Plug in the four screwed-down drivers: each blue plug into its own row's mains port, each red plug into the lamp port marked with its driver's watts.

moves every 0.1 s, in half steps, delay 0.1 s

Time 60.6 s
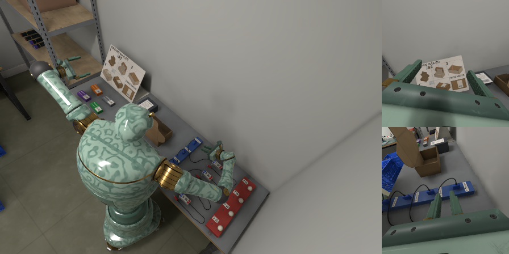C553 R571810447436550558567501574020e581764350 L369744541573507568560541431110e354689458

R501490506503504505500
R503484510505508507500
R504478515509512511500e499500494
R506472517510518516500e499498490
R509468521509522519500e500496488
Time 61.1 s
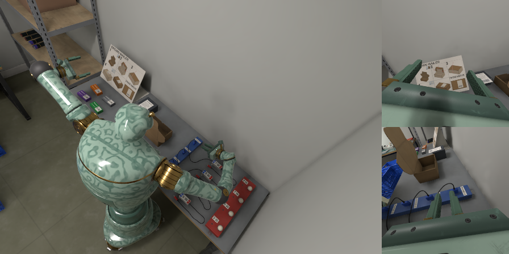C553 R572806450437541566574503568020e580764348 L369744541573507568560541431110e354689458

R515462522511526522500e500498486
R523458525513530526500e500498484
R531454524512534530500e500496484
R539454524510538534500e498496482
R548456519507542537500e499494480
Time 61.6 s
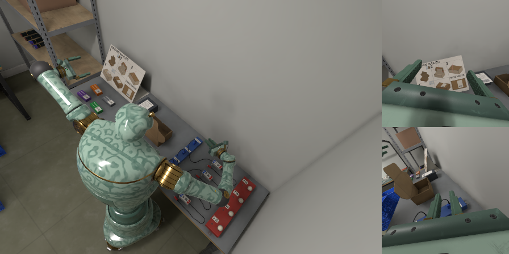C553 R578795457451521585587518546020e580763344 L369744541573507568560541431110e354689458

R556462516504546541500e499494478
R567472509502548545500e499494478
R574482504497550548500e499494480
R577496494493552553500e499492478
R577510486490554555500e499490478
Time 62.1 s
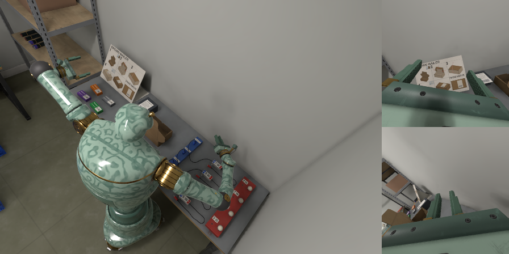C553 R596789459486509599584554507020e581761339 L369744541573507568560541431110e354689458

R572526476484552558500
R565542467480550560500
R554558459475548561500
R537570451471544563500
R518576444469540564500e501484480
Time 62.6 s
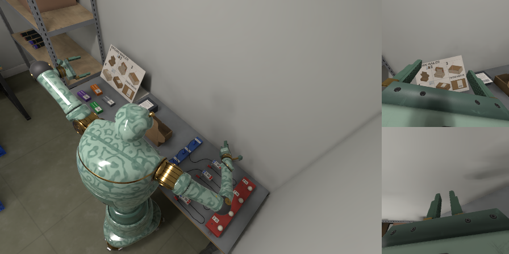C553 R611801450519531593538585464020e581758334 L369744541573507568560541431110e354689458

R498580439467538566500e499490480
R475584434463532566500e498490482
R461578432463528566500e500486484
R445568432463522564500e500484486
R430556434465518562500e500486486
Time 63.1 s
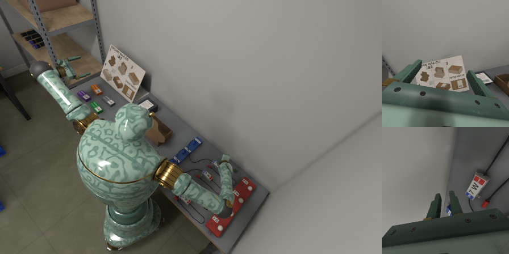C553 R604822433512569571476572435020e580755329 L369744541573507568560541431110e354689458

R422544437466514558500e502486488
R420534439468510554500e501488490
R419522444471506552500e501488492
R420510449473504549500e501490494
R424502453476502543500e501490494
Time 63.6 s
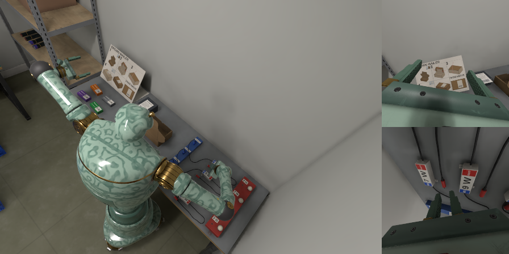C553 R584829417480585550444532423020e580751326 L369744541573507568560541431110e354689458

R433496460481500538500e499492492
R442490468483498532500
R451490473486498528500
R463490479491500523500
R472492484494500517500
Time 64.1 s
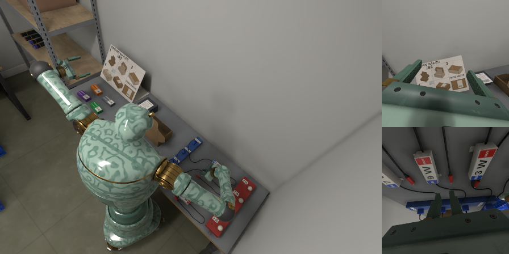C553 R569827409457582537439504421020e581749325 L369744541573507568560541431110e354689458

R483494492495498509500
R492496497497498504500
hold
hold
R500520498
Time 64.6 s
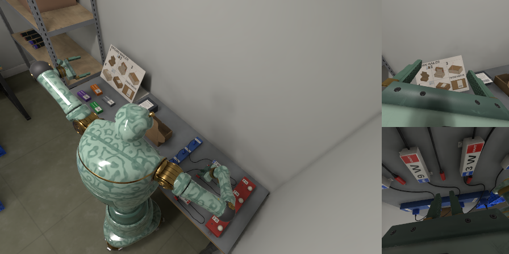C553 R567827408453581535440500420020e581749325 L369744541573507568560541431110e354689458

R500540498500502500500
R498550498
R500548500
R498546500
R500540500
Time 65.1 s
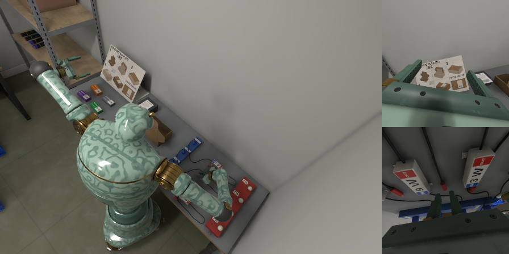C553 R567838407453581536439500420020e578757327 L369744541573507568560541431110e354689458

R500528498
R500514498
hold
R500502500
R500500500500500500479
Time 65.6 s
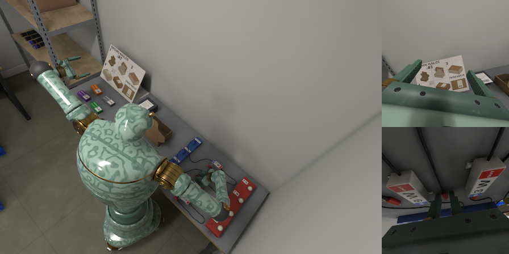C553 R567842407453581536439500421020e577760327 L369744541573507568560541431110e354689458

hold
hold
hold
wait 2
R500468500497500494500
R506436501494496485500
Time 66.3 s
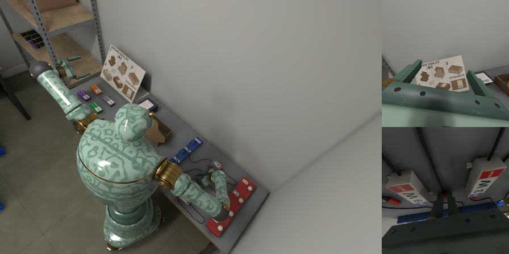C553 R567840407455582535439500421011e578759327 L369744541573507568560541431110e354689458

R532418504489494476500
R559418510486492470500
R585428514484492468500
R597440513485492466500
R603448514485492466500
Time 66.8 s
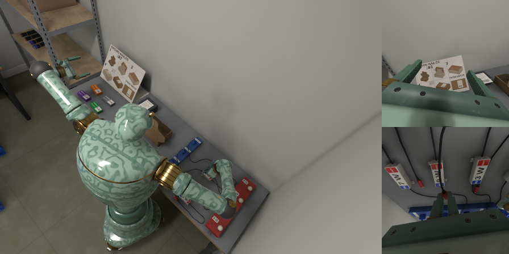C553 R583821410476594523446506416011e583748329 L369744541573507568560541431110e354689458

R603450516483490463500
R603450516483490465500
R601450516483492465500
R603450514485492464500
R601450512485492464500
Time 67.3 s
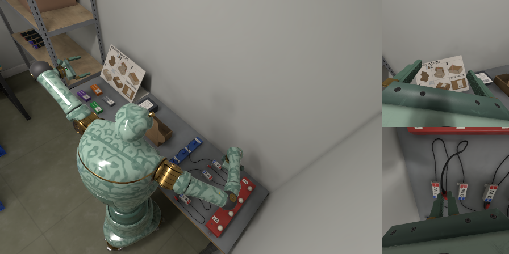C553 R610808414505600508455509411011e585750340 L369744541573507568560541431110e354689458

R602454504485490464500
R604458494483490463500
R603464482483490463500
R603468472483492463500
R600474461485490464500
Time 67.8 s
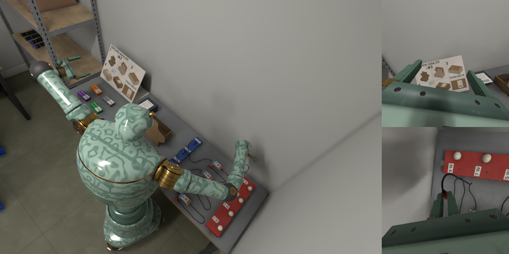C553 R637798412536593496465509407011e587750348 L369744541573507568560541431110e354689458

R595482454485490466500
R577510454483490463500
R550542462483490463500
R511574479483488463500
R479592493485490466500
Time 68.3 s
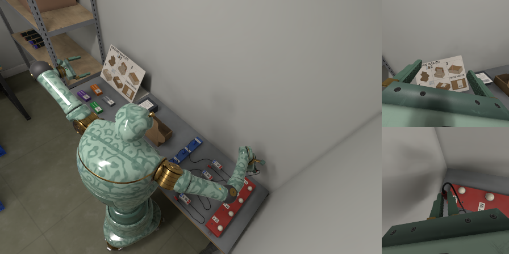C553 R653803403564576488475505403011e585752345 L369744541573507568560541431110e354689458

R462602499485490466500
R460600501484490468500
R470580496491494479500
R485556494497498492500
R495530493
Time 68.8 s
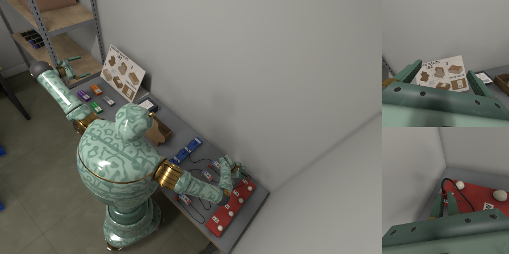C553 R645825402580559485482500402011e581764347 L369744541573507568560541431110e354689458

hold
hold
R500498500
hold
R500500498
R498504484
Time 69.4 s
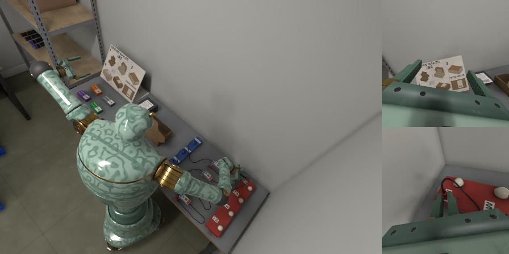C553 R645826402579559485482500402011e580764347 L369744541573507568560541431110e354689458

R496508471498500498500
R495510465
R494512467498500498500
R497514477
R497514492
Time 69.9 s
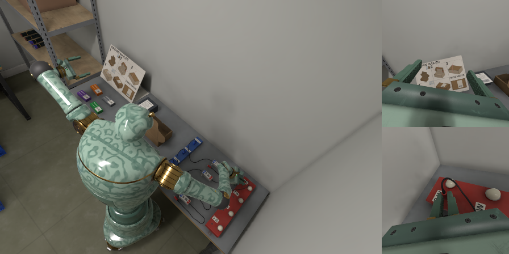C553 R644829394580557485482500402011e580763342 L369744541573507568560541431110e354689458

R498514500
R498514500
R500514500
R500518500
R500522500501500504500
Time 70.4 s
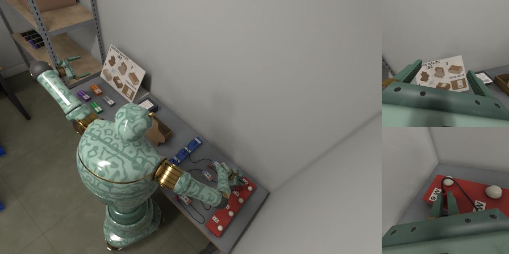C553 R644832394581557485482500402011e579765343 L368744541573507568560541431110e354689458

R500528500
R500534500
R500534500501498506500
R500534500
hold
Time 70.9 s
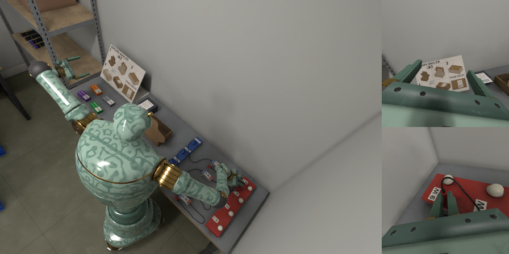C553 R644834394582556485482500402011e579766344 L367744541573507568560540431110e354689458

hold
hold
R500516500501500508500
R500502500501500506510
R500500500
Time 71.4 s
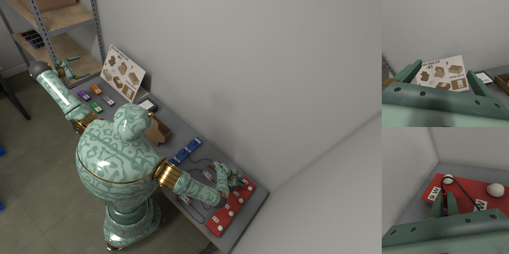C553 R644834394581557485482500402016e579766343 L368744541573507568560541431110e354689458

R500498500500500502500
hold
R496496501
R488486502
R475474505502500502500
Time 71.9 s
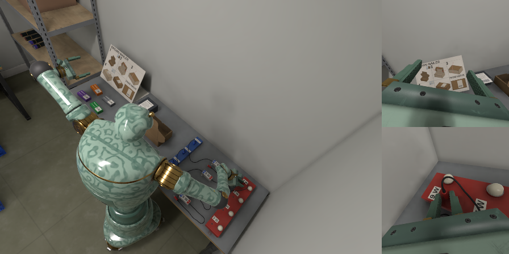C553 R643833395581557485482500402021e579765343 L369744541573507568560541431110e354689458

R467468506506504513500
R463470507513508526500
R462474511515510534500
R461476517517510535500
R463476521517510535500
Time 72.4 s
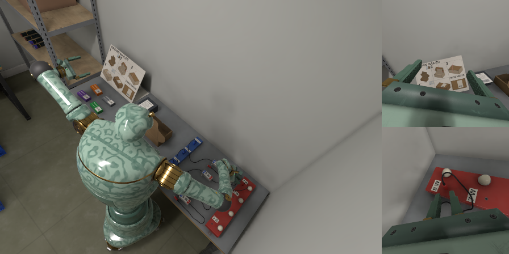C553 R633826397566574487475505403021e582758338 L369744541573507568560541431110e354689458

R462478525515510534500
R462478527515510534500
R462478527517510535500
R460480527517510535500
R458482529517508535500
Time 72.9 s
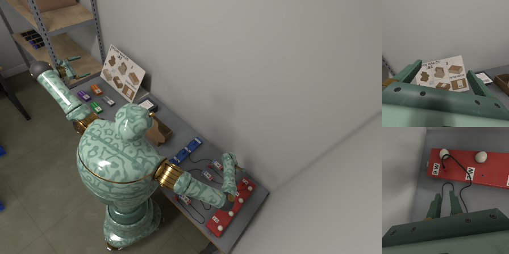C553 R623820404539592495465510407021e583754338 L369744541573507568560541431110e354689458

R455486530515508534500
R455492532515510534500
R455498534517510535500
R455504532517510535500
R455510532517508535500
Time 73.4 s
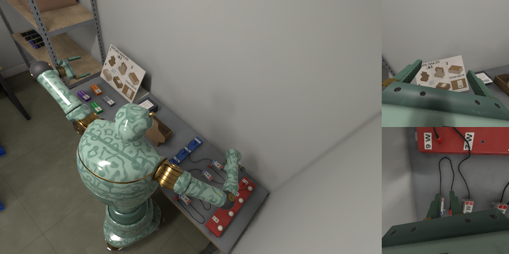C553 R611818412509599507454511412021e584754340 L369744541573507568560541431110e354689458

R455516530515508534500
R457520531515510534500
R460522529515510534500
R460524529517510535500
R460524529518510533500
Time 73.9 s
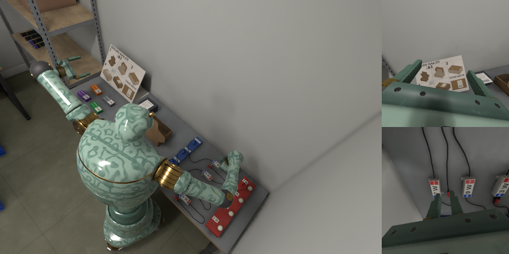C553 R600823420480596521444507417021e582759343 L369744541573507568560541431110e354689458

R462524529518508533500
R462522527516508532500
R462522527514508530500
R464522525513508526500
R477514517508506517500
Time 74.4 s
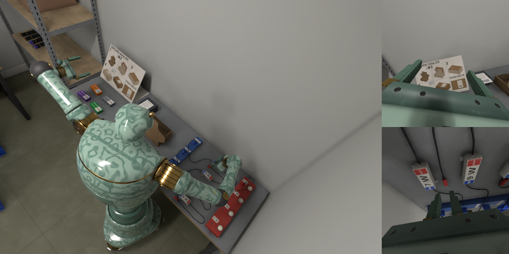C553 R590829427457583536437501422021e579767346 L369744541573507568560541431110e354689458

R491504505503502506500
hold
hold
hold
hold
R498528500500496500500
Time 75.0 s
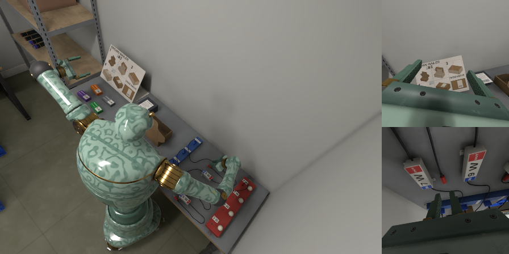C553 R589830428455581537436500423021e578768347 L369744541573507568560541431110e354689458

R498554500500490500500
R496558499
R498544500
R500528498
R500514498
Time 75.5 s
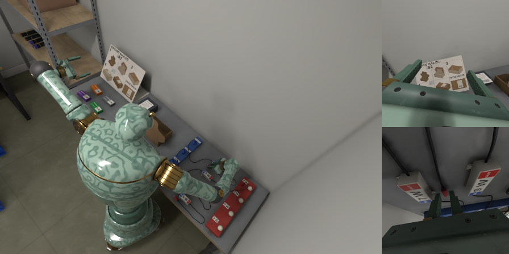C553 R589841428453581535440500420021e575773353 L369744541573507568560541431110e354689458

R500504500
R500502500
hold
R500500500500500500479
hold
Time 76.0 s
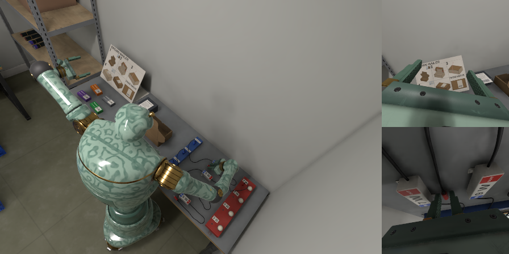C553 R589842428453581535440500420013e575774353 L369744541573507568560541431110e354689458

hold
R500498500
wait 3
R500472500497498492500
R500444500494496485500e522462469
R503428496489494476500
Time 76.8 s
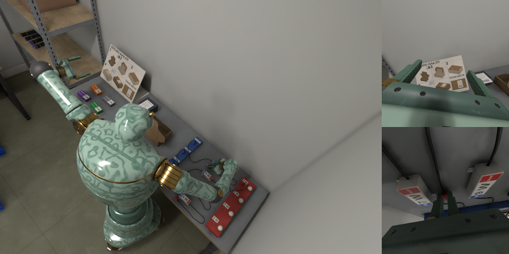C553 R589839428456583534440501420011e577770350 L369744541573507568560541431110e354689458

R506430489486492470500
R513438478484490468500
R523448467485490466500
R528458457485492466500
R529462453485492466500
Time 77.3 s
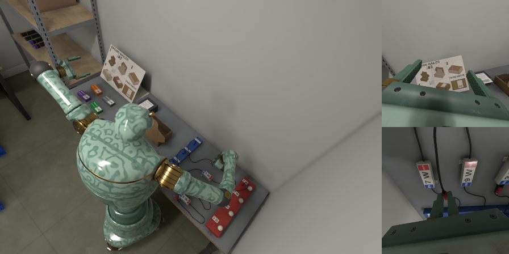C553 R592823423480596520448507415011e583758342 L369744541573507568560541431110e354689458

R529466451484490468500
R531466452484490468500
R531468452485492466500
R529468451483492465500
R529468451483492465500
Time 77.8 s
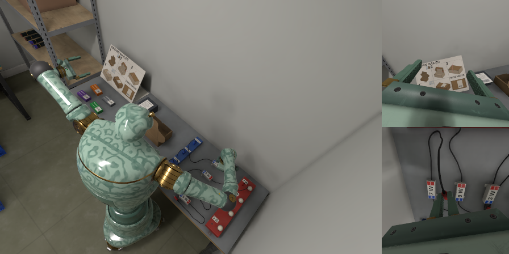C553 R600814410510599507457510410011e585749335 L369744541573507568560541431110e354689458

R531470454485492466500
R535476452485490466500
R537482453485490466500
R541488453483492465500
R542496455483492465500
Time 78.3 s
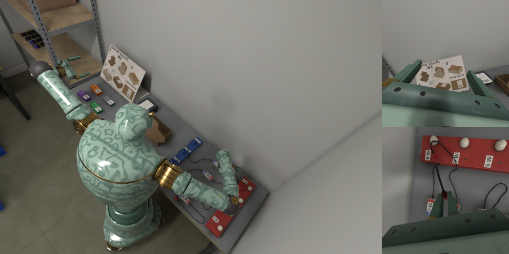C553 R609808398540592495468509406011e584743329 L369744541573507568560541431110e354689458

R544504458483492465500
R544510460485492466500
R546514462485492466500
R546516462485490464500
R535528464485490464500
